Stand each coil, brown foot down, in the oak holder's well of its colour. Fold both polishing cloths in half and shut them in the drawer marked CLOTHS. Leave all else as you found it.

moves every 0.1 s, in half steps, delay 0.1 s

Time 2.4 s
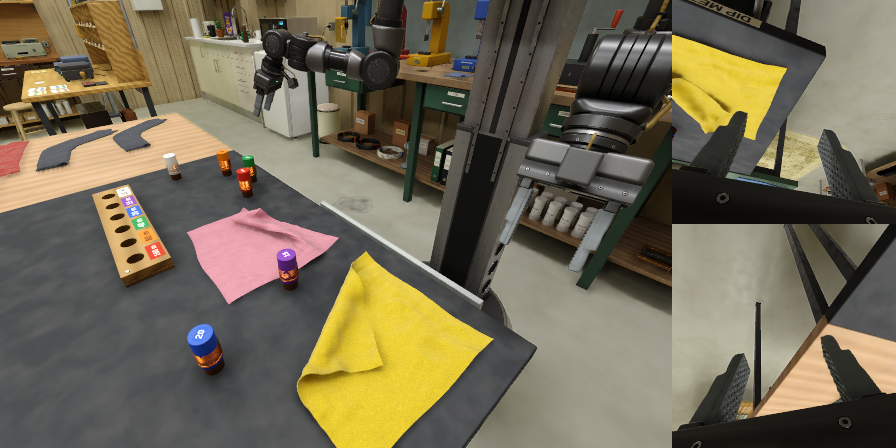C535 R434569516460591511472500404066e530534488 L559563320466587464573500432066e630534395

R499500504
hold
R500500500
B501500501
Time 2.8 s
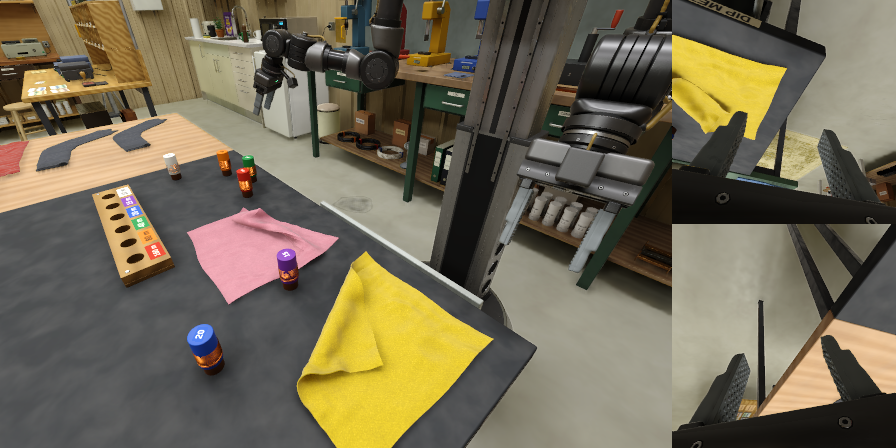C535 R434569517460591512471500404066e529534488 L559563320466587464573500432066e630534395

B508500504
B521500510
B537501518
B549501525
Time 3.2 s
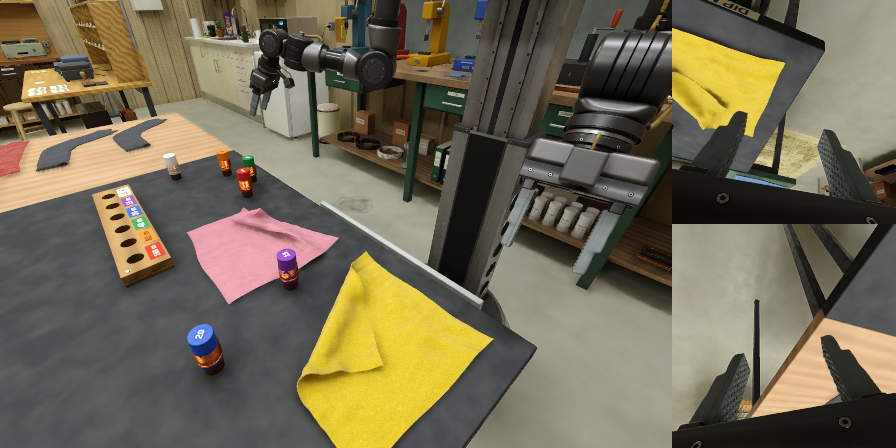C535 R430569512459591511473499404066e526534485 L558563317466586463574500433066e628534393

R491502489 B559501528
R495502493 L497504494 B562502529
B564502532
B561502530
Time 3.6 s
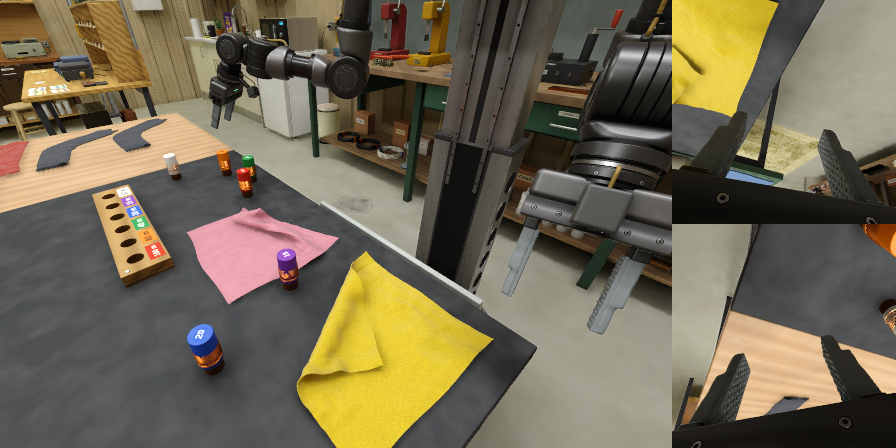C535 R406569480459591508481500402066e507534465 L551564297470587460580500440066e616534380

B554501524
B543501520
R502498504 B531501515
R505498507 L503496506 B516500508
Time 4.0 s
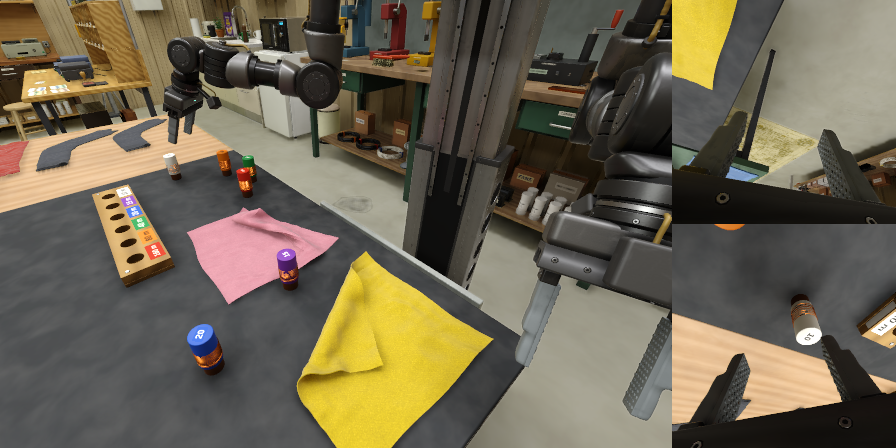C535 R389569453459591505488500401066e489534443 L546564280473587459584500445066e604534367

hold
hold
hold
hold
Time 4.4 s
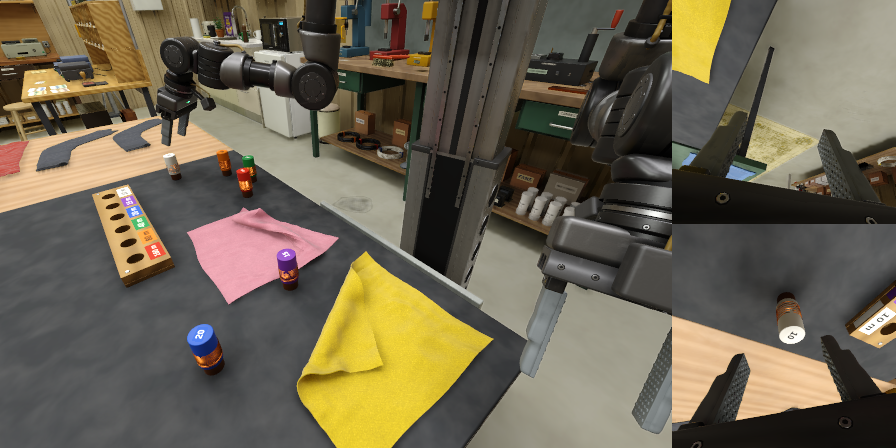C535 R388569451458591505489500401066e486534439 L546563279473587458584500446066e602534364

hold
R491520493500500500483
R487538494
R481554494
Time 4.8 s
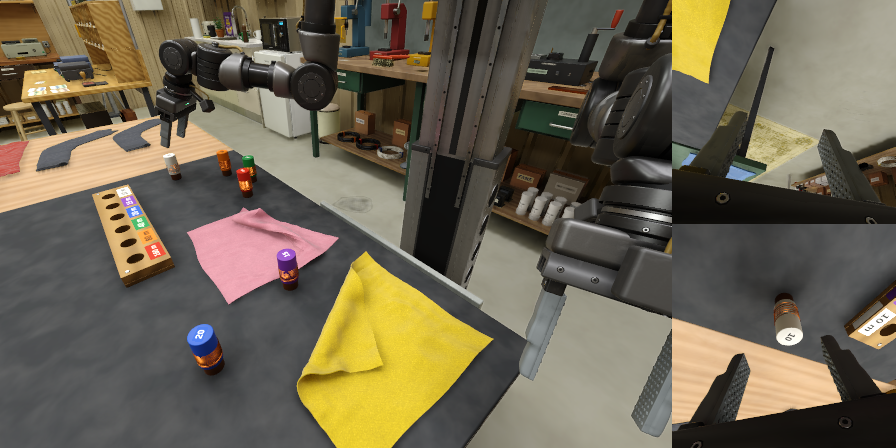C535 R387571450458591505489500401065e486534439 L545564279473587458584500446066e603534365

R477556493
R475558493
R475554495
R480544501
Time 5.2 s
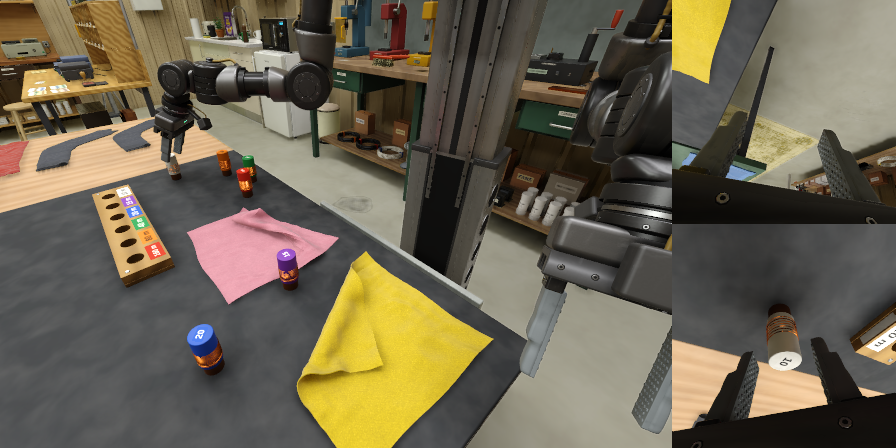C535 R383581449458591505489500401049e483534438 L546563279473587458584500446066e603534365

R486532502
R492518503
hold
hold
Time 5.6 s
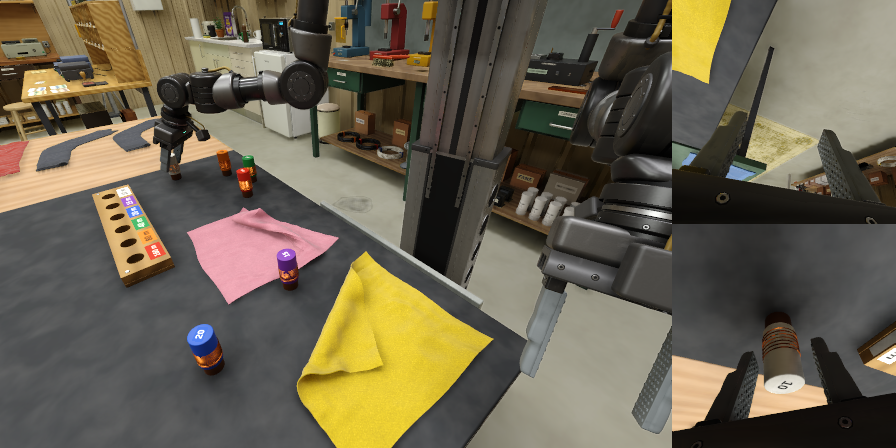C535 R380588449458591505489500401049e480534438 L546563279473587458584500446066e602534365

R500498498500500500477
hold
hold
hold
hold
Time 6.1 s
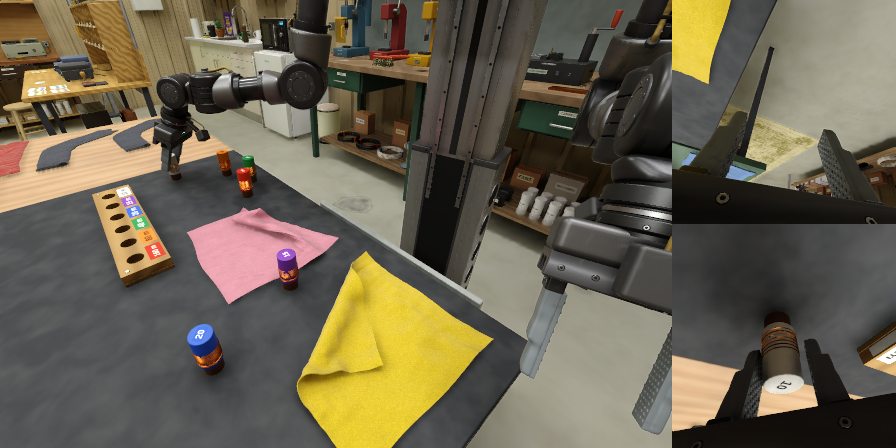C535 R380588449458591505489500401031e480534438 L546563279473587458584500446066e603534365

hold
R500496500
R500478500502498500496
R498456498502496500500
R486440482502492500500
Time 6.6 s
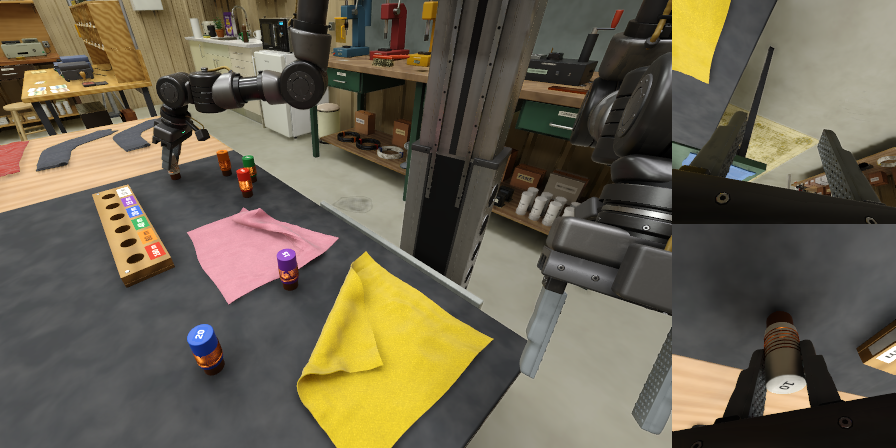C535 R380587449458591505489500401029e480534438 L546563279473587458584500446066e603534365

R470440457502486500500
R451458430500482500500
R436480411500478500500
R431496400498478500500
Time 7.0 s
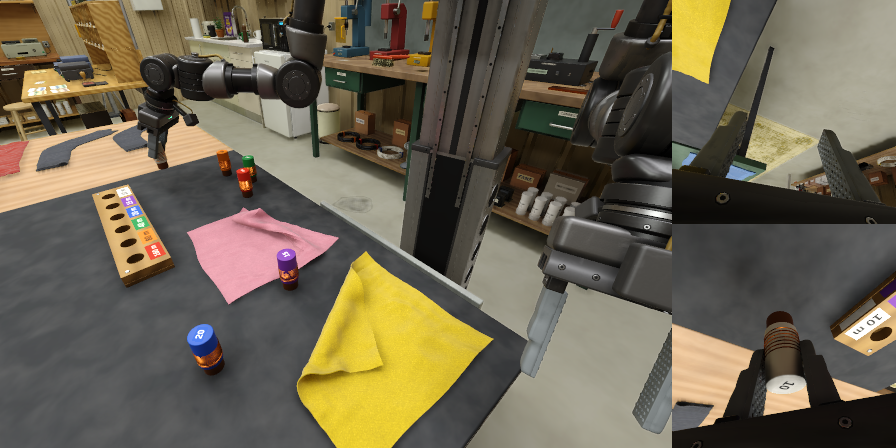C535 R375576442458591503497501400029e475533439 L546563279473587458584500446066e603534365

R428498398498478500500
R433500406498480500500
R441502419500482500500
R458512439500488500500
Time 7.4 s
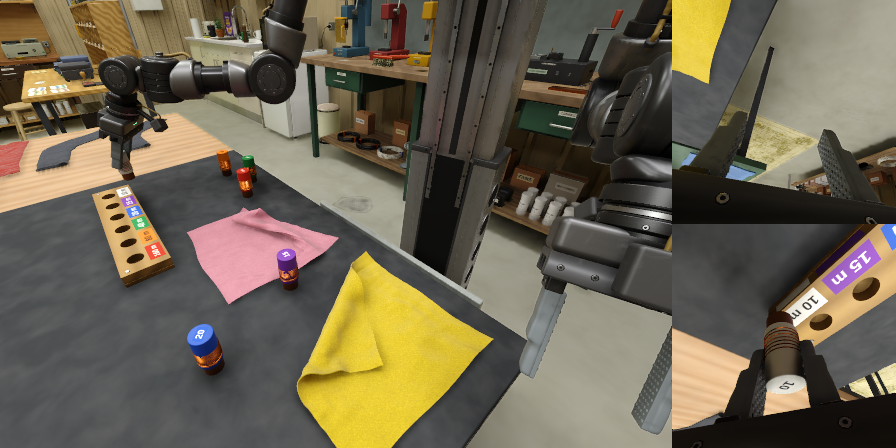C535 R362576424458591496511501401029e462529434 L546563279473587458584500446066e603534365

R470522457
R487520477498498500500
hold
hold
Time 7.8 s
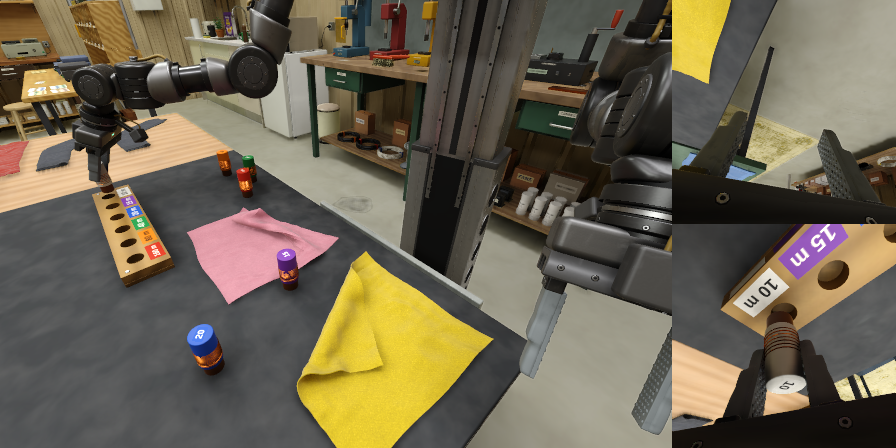C535 R355579415459591494516500401029e454525430 L546563279473587458584500446066e603534365

hold
hold
R500500500
hold
R500500502
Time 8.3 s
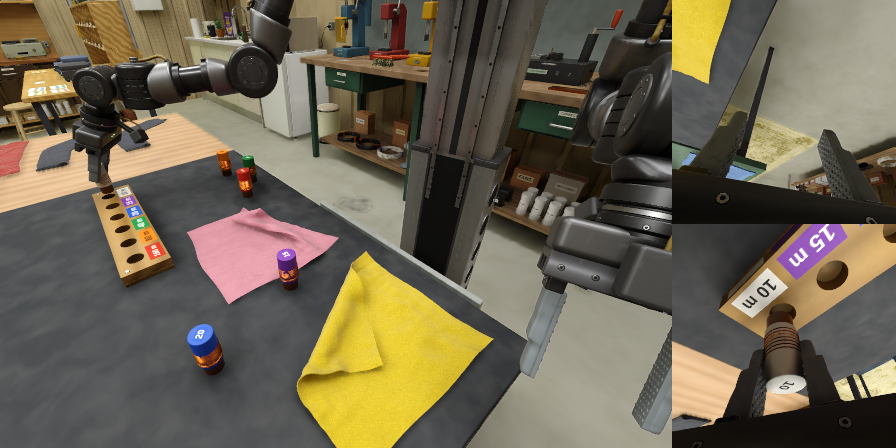C535 R355579415459591493516500401029e454525430 L546563279473587458584500446066e603534365

hold
hold
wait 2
R499502496
R501502494
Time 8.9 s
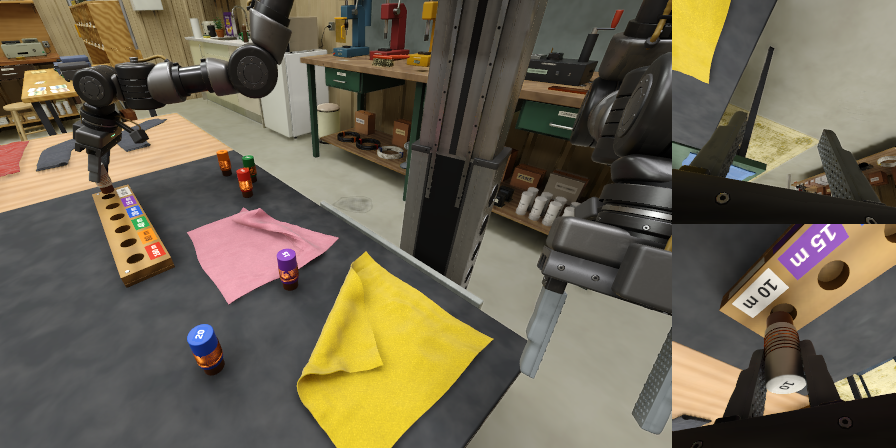C535 R355579415459591493516500401029e454525430 L546563279473587458584500446066e603534365

R501504494
R501504494
R501508496
R502508498
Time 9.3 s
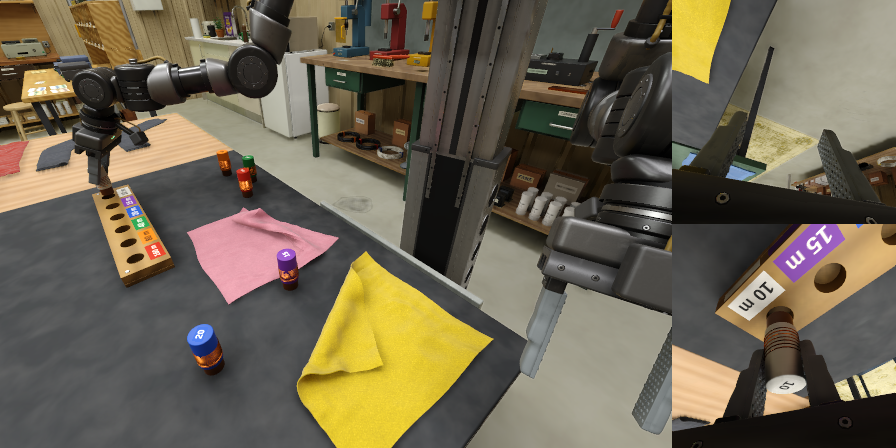C535 R355580414459591493516500401029e454525430 L546563279473587458584500446066e603534365

R500510500
R500512500
R500512500
R500512500
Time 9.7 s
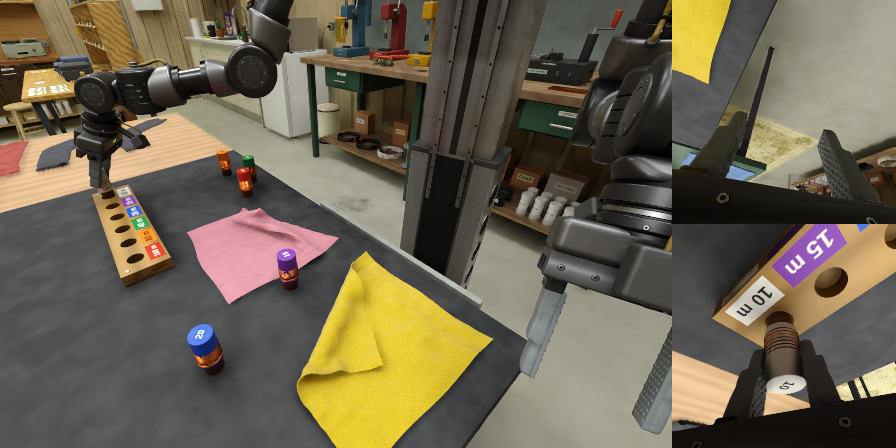C535 R355582414459591493516500401029e454525430 L546563279473587458584500446066e603534365

R502514500
R502512500
R502512500
R502512500
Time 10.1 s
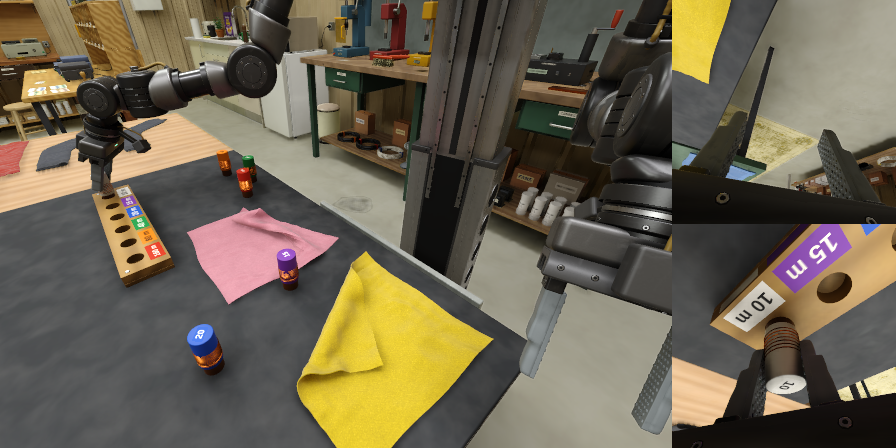C535 R355584414458591493516500401029e454525429 L546563279473587458584500446066e603534365

R502512500
R502510500
R502508500
hold
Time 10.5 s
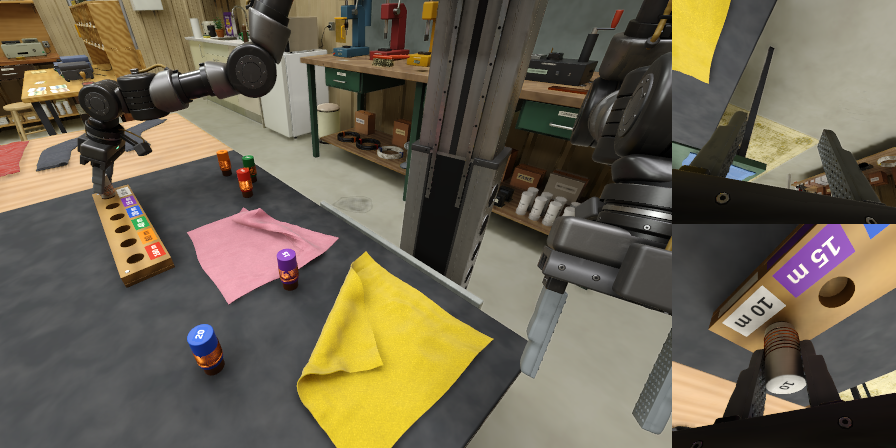C535 R355586414458591493516500401029e454525429 L546563279473587458584500446066e603534365

hold
R498502500500500500500
hold
hold
hold
R500500500
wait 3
R500500500500500500513
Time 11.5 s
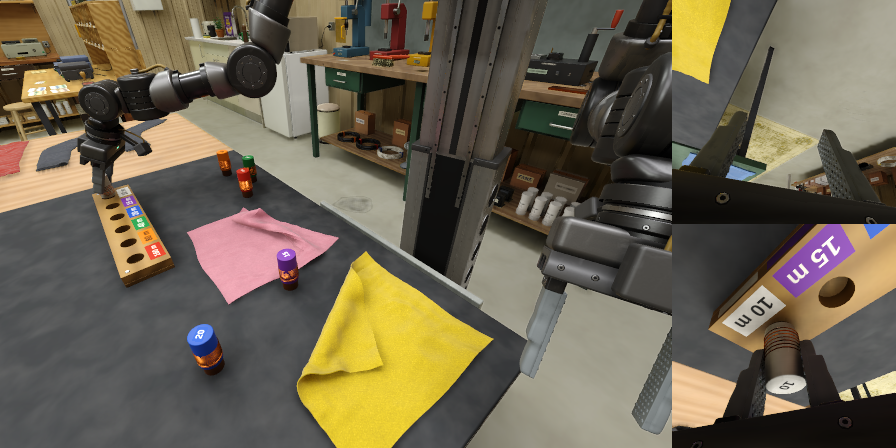C535 R355586414458591494516500401029e454525429 L546563279473587458584500446066e603534365

hold
hold
hold
hold
R502488502
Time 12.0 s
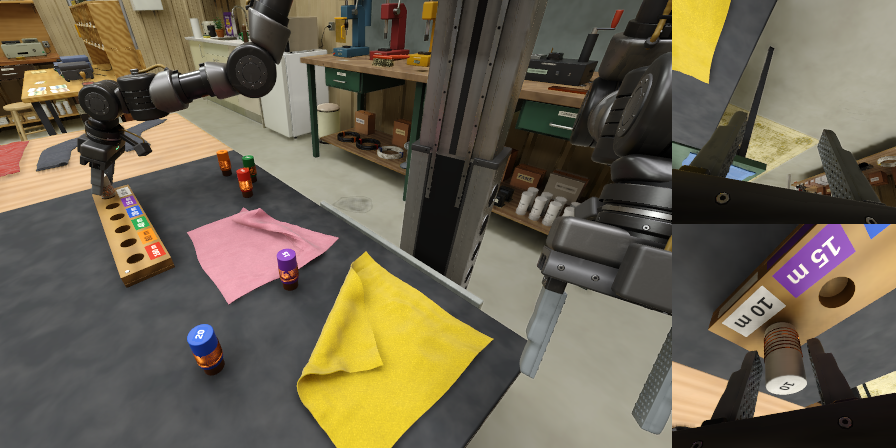C535 R355586414458591494516500401042e454525429 L546563279473587458584500446066e603534365

R504468501
R512440496
R523416489498500498500
R544422468498494500500
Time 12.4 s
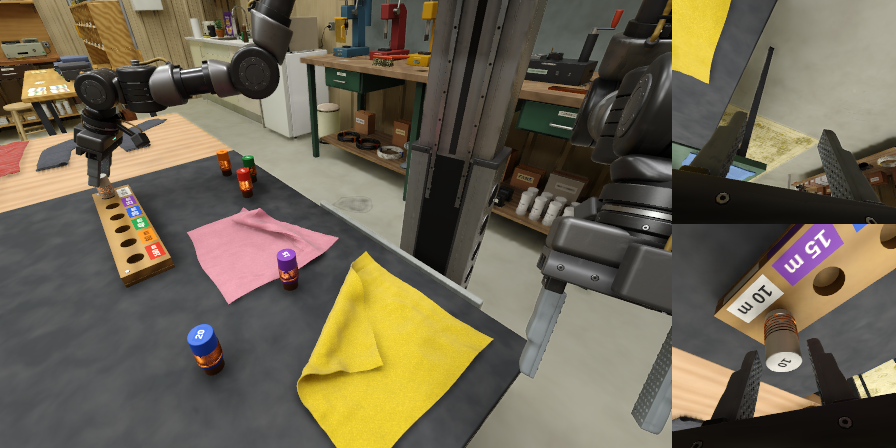C535 R356580414458591494516500401042e455526430 L545563279473587458584500446066e603534365

R567446441498486500500
R586478416498478502500
R591496408499476504524
R593504407499472506500
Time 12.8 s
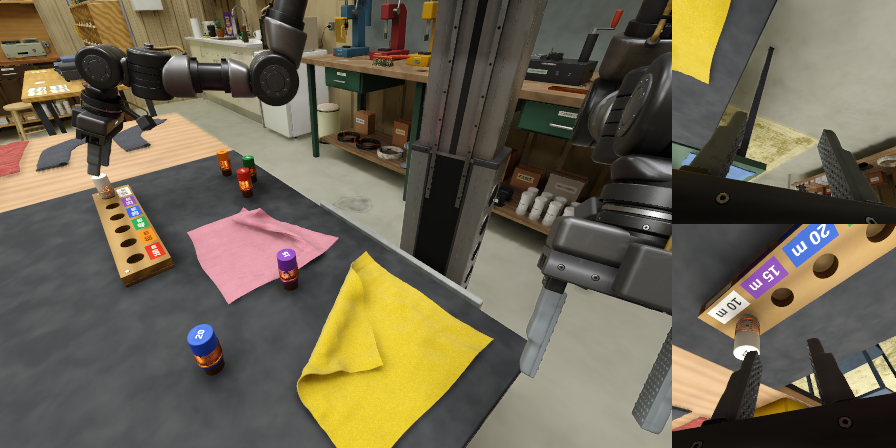C535 R369569402458590488525499403042e464529429 L546563279473587458584500446066e603534365

R593506407499470506500
R593506407499470504500
R595506407499468504500
R595506405497468504500
